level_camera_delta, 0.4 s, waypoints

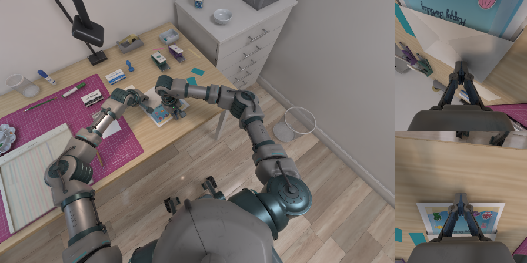R -112 722 391, 8 99 -9, -74 0 -67, 0. L -279 713 503, 12 80 58, -64 51 -57, 0. Base. Camera 738, 0 92 39, 100 0 0

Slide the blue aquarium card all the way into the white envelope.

R484504518500500500501 L500504500499500500500 B500500500
